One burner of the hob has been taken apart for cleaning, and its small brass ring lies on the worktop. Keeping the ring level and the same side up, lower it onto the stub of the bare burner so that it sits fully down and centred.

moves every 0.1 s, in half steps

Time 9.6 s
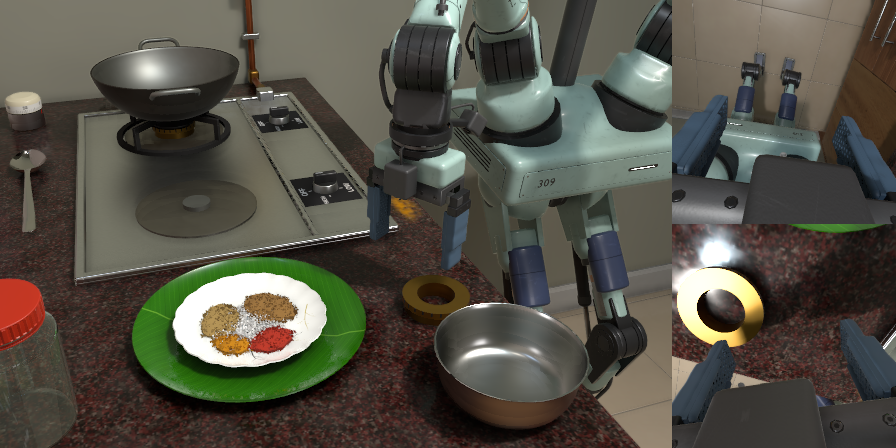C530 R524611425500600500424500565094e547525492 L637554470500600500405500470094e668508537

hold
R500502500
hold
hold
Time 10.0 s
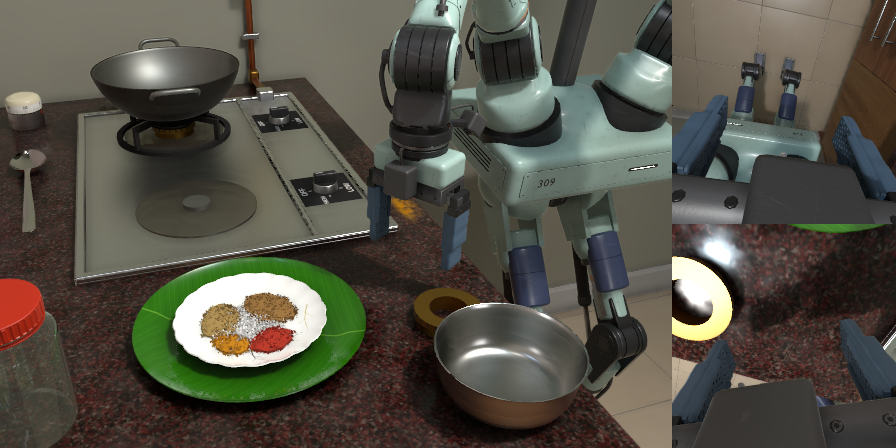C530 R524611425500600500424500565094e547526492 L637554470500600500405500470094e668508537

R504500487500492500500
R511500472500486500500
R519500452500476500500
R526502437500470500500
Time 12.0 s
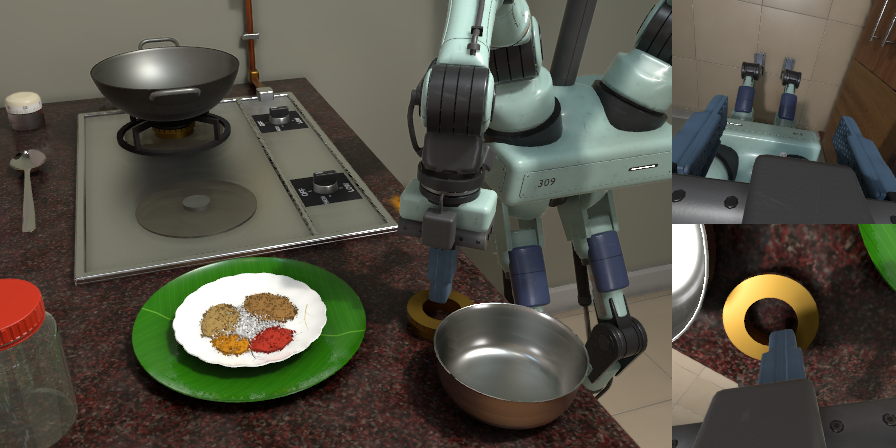C530 R530616409500600499407500538000e548539480 L637554471500600500405500470094e668508537

R496488505
R491470508
R486460510
R486460512
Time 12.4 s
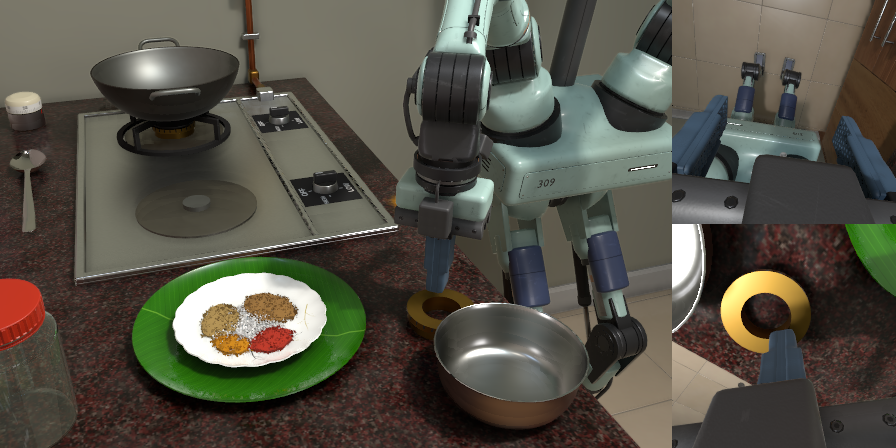C530 R529613410500600500407500538000e548537481 L636554470500600500405500470094e668508537

R488474511
hold
hold
hold
R500500500
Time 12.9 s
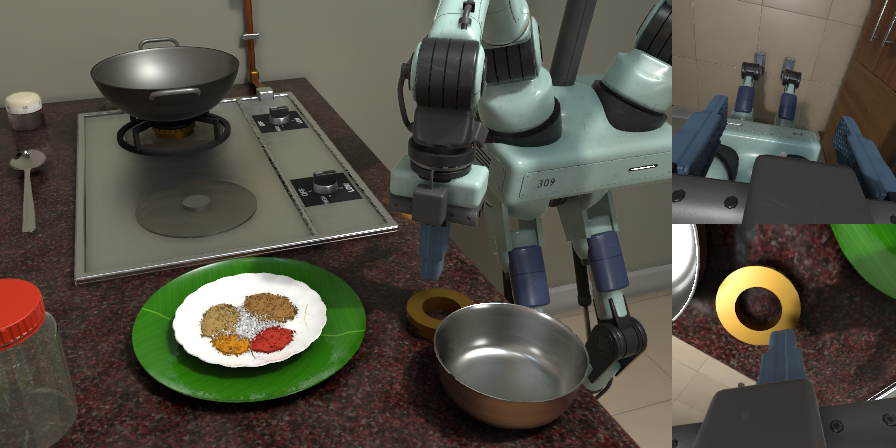C530 R528610412500600500407500538000e548536482 L637554470500600500405500470094e668508537

hold
R501500496500496500540
R502500492500490500540
R507498485500480500540
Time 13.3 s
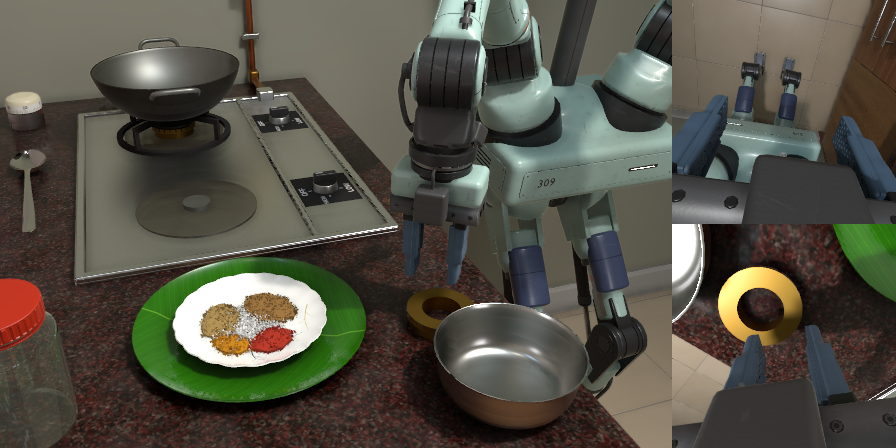C530 R528610411500600500406500535047e548536482 L637554470500600500405500470094e668508537

R509498478500472500540
R510498474500466500540
R508498473500462500517
R507498477500464500500
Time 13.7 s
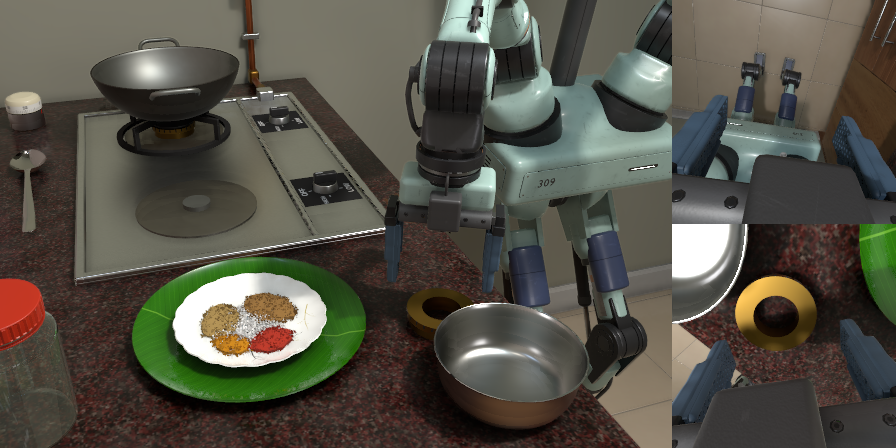C530 R529610407500600500402500517094e548540479 L637554470500600500405500470094e668508537

R506498481498468499500
R504500487500476500500
hold
R501500496
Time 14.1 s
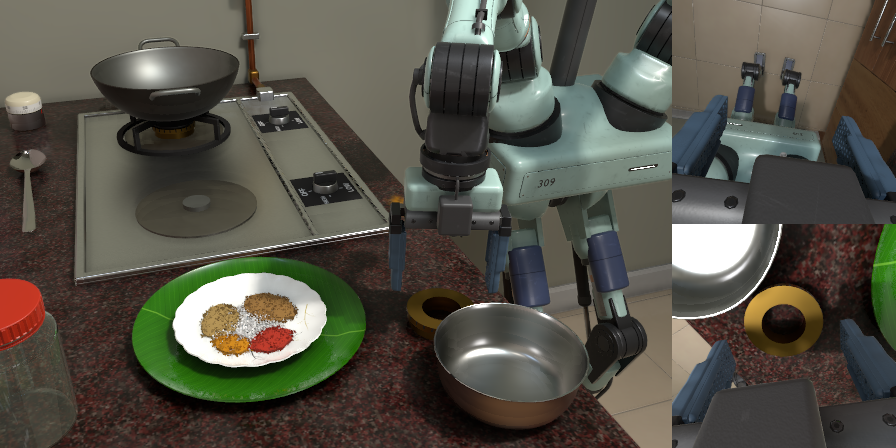C530 R530609405500600500400500505094e548542477 L637554470500600500405500470094e668508537

hold
hold
hold
R501514498
R501530498
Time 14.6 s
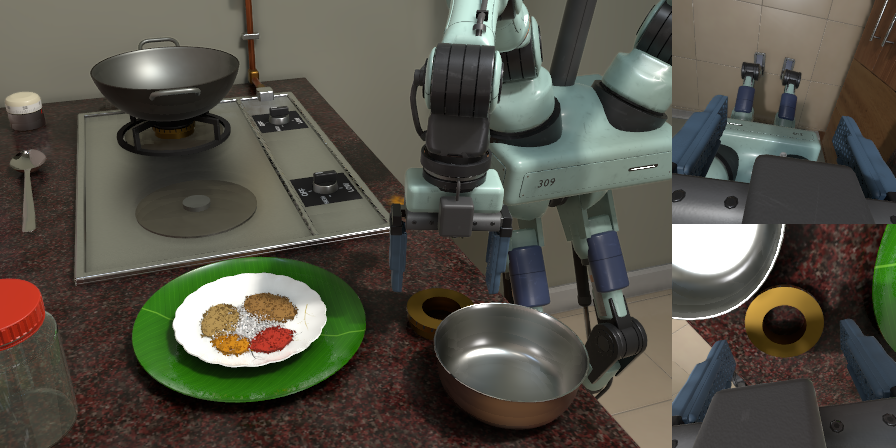C530 R530610405500600500400500504094e548543477 L637554470500600500405500470094e668508537

R501542498
R501546498
R501542498
R500536500
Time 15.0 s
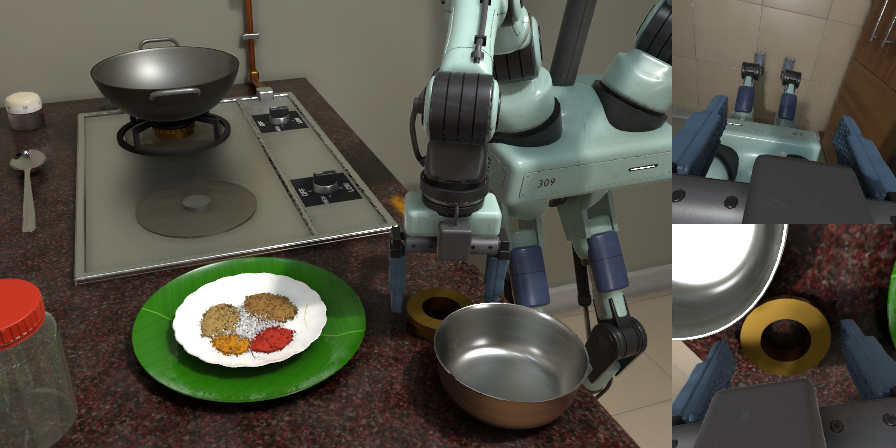C530 R530617404500600500400500504094e548545476 L637554470500600500405500470094e668508537

R500526500
R500518500
hold
hold
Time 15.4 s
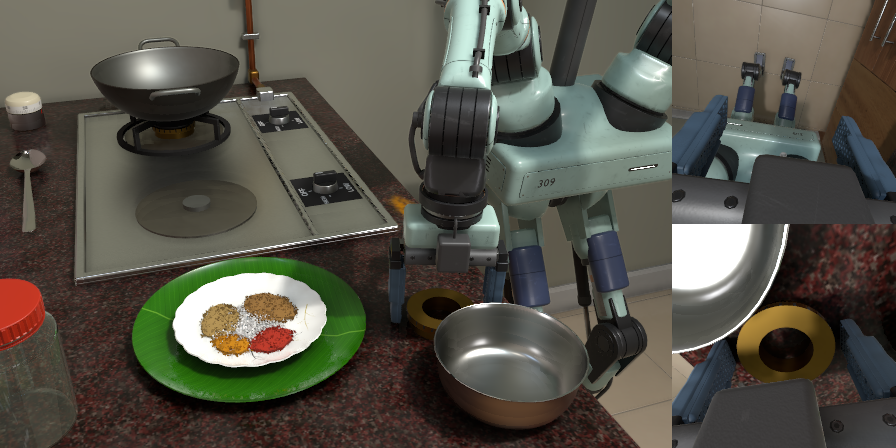C530 R530620404500600500400500504094e548546475 L637554470500600500405500470094e668508537

hold
R500500500500500500460
R500500500500500500460
R500500500500500500460
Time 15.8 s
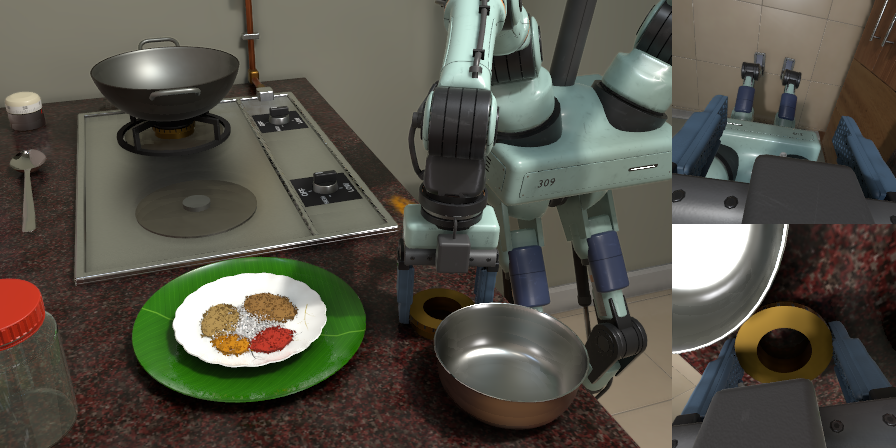C530 R530620404500600500400500504075e548546475 L637554470500600500405500470094e668508537

R500500500500500500490
R500500500500500500490
R500500500500500500490
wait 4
R500490500
R500480500
R500462500
R500452500
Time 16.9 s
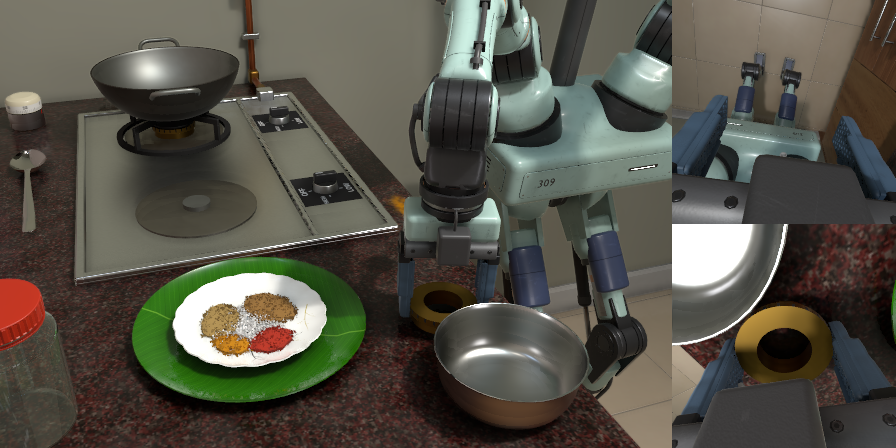C530 R530617404500600500400500504075e548545476 L637554470500600500405500470094e668508537

R500448500
R500456500
R500470500
hold
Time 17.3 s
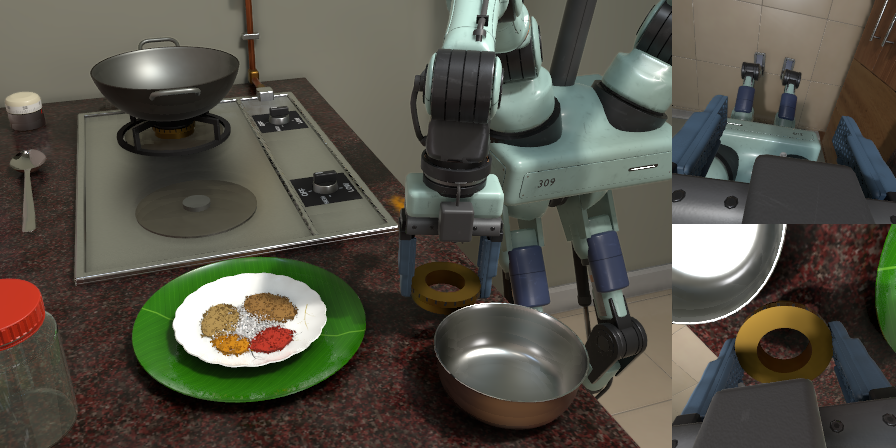C530 R530611404500600500400500504075e549543476 L637554470500600500405500470094e668508537

hold
hold
hold
R486490510498504499500
R471484524498510499500
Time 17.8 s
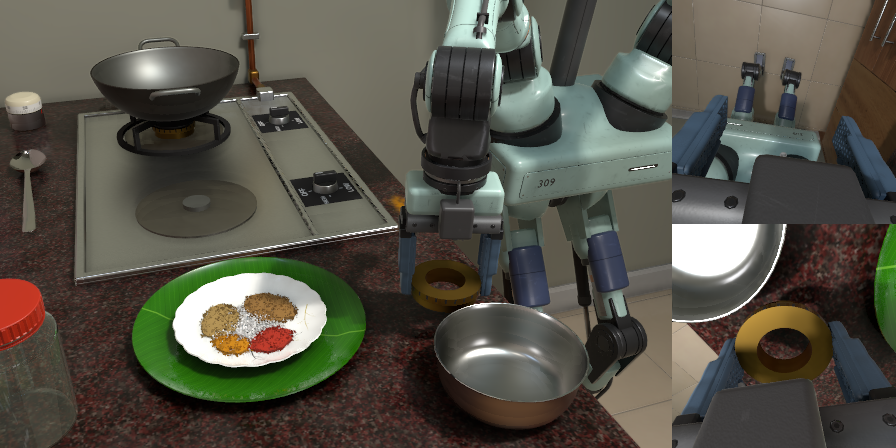C530 R530610404500600500400500504075e548543477 L637554470500600500405500470094e668508537

R449478543500516500500
R431478558500522500500
R413484571500524500500
R396488584500526500500
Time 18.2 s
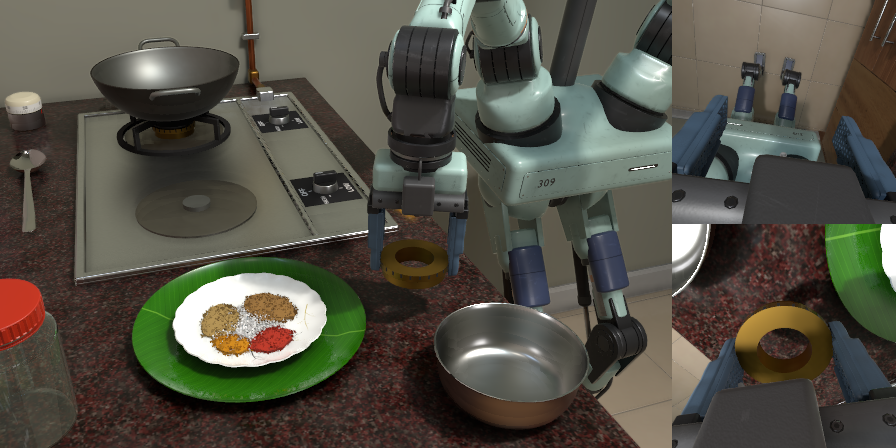C530 R521607412500600500401500515075e545537483 L637554470500600500405500470094e668508537

R387494592500526500500
R384496595500526500500
R384498595502526501500
R383498597502526501500
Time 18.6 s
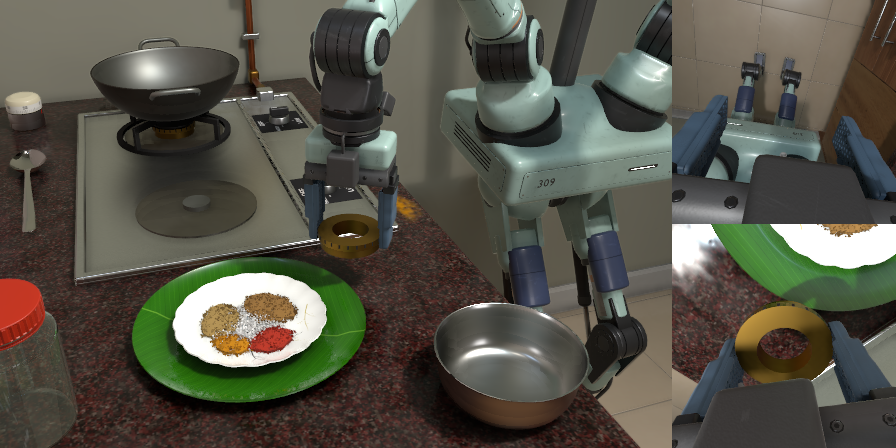C530 R502606427500600500404500529075e538531491 L637554470500600500405500470094e668508537

R384498595500526500500
R383498597499526502500
R383498597499526502500
R383498597499526502500
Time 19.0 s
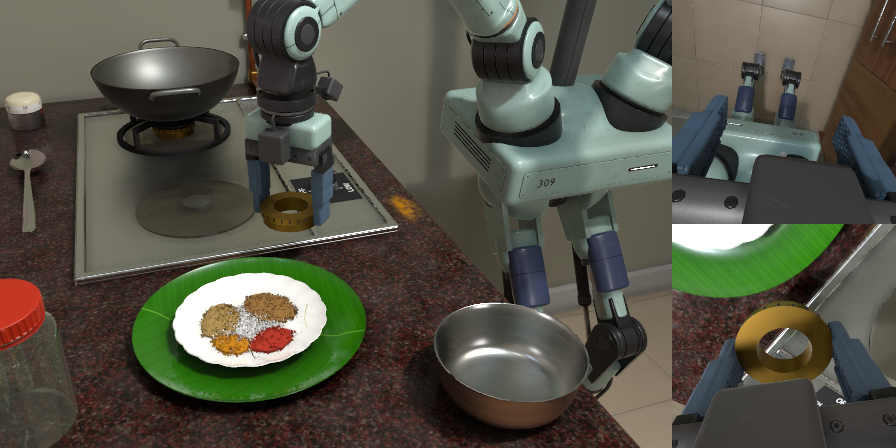C530 R484606442500600500409500542075e533530497 L637554470500600500405500470094e668508537

R384498595500526500500
R384500595500526500500
R389506591500526500500
R397512587500526500500
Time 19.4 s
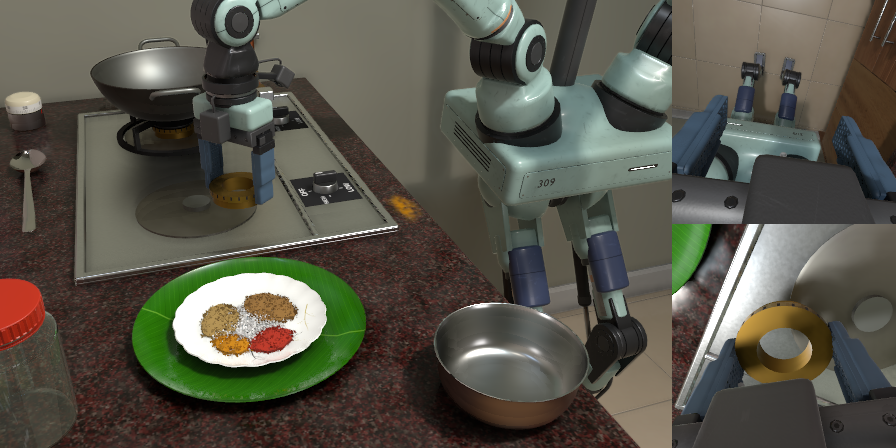C530 R465607457500600499416500555075e525534500 L637554470500600500405500470094e668508537

R411520575500522500500
R426526561500518500500
R448528544500512500500
R463524530
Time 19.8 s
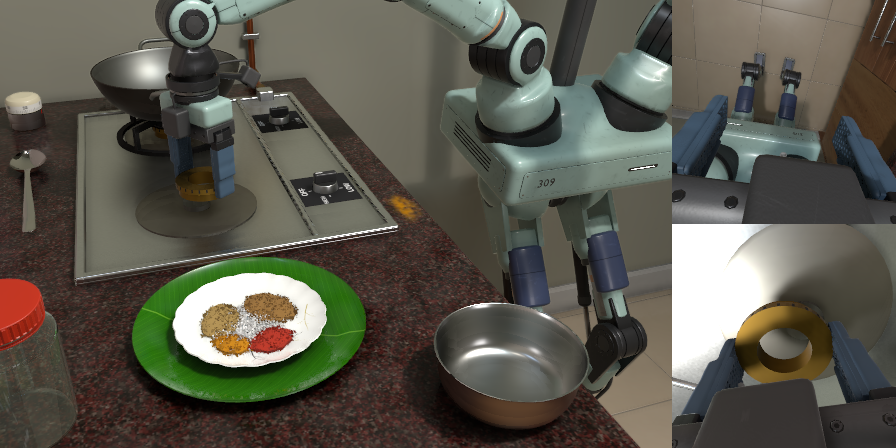C530 R453610468500600500423501564075e518540503 L636554470500600500405500470094e668508537

R480516517
hold
hold
hold
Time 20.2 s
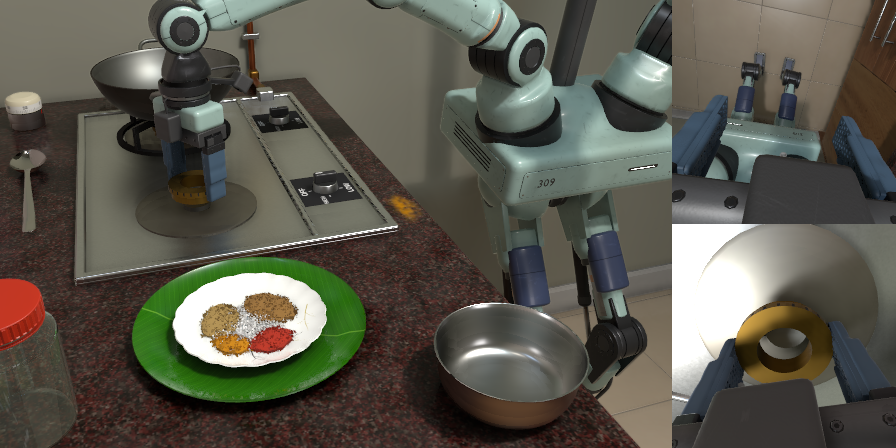C530 R450613470500600499424500565075e516542503 L637554470500600500405500470094e668508537

hold
R499502502
R496504501502500501500
R496508501
R496510501
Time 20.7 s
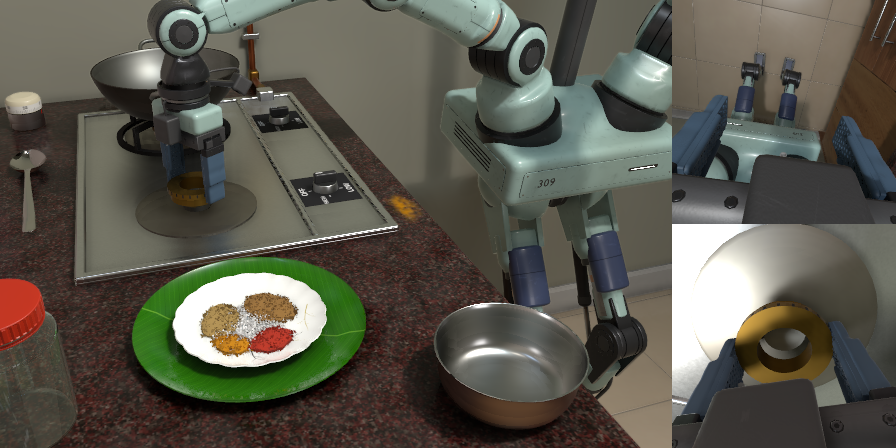C530 R449614470500600500424500565075e516543503 L637554470500600500405500470094e668508537

R498510499
R500510500
R500510500
R500512500
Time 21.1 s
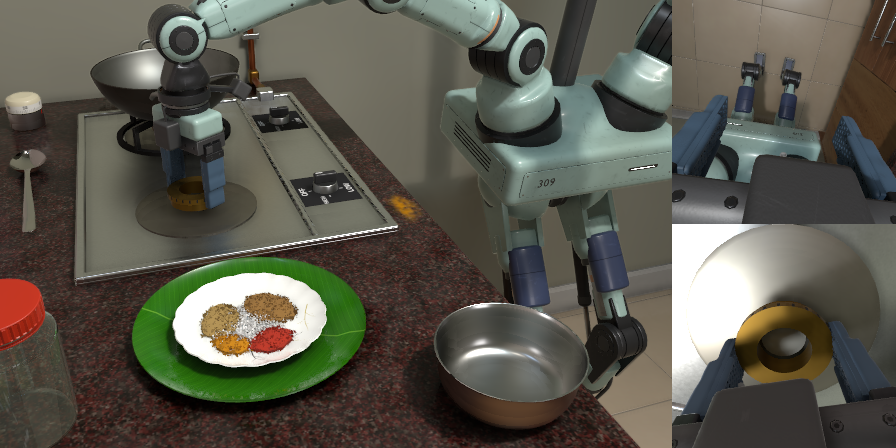C530 R449615470500600500424500565075e516544503 L637554470500600500405500470094e668508537

R500512500
R500512500
R502510501
R502510501
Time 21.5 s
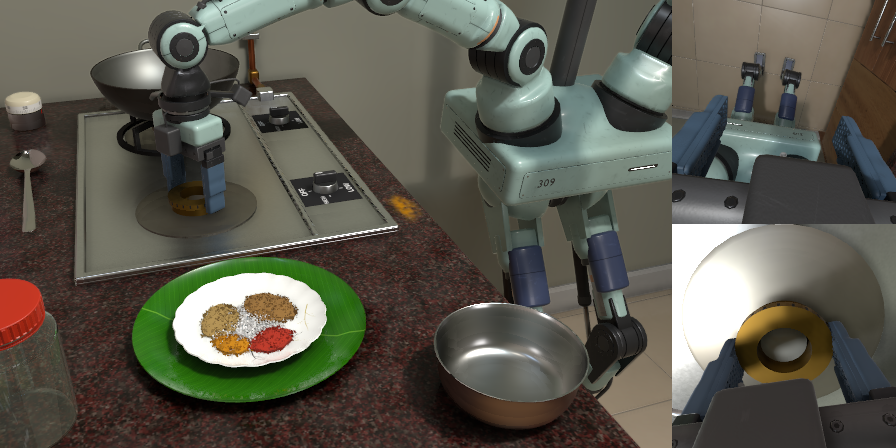C530 R449617470500600500424500565075e516544502 L637554470500600500405500470094e668508537

hold
R500504500
hold
hold
R500498500
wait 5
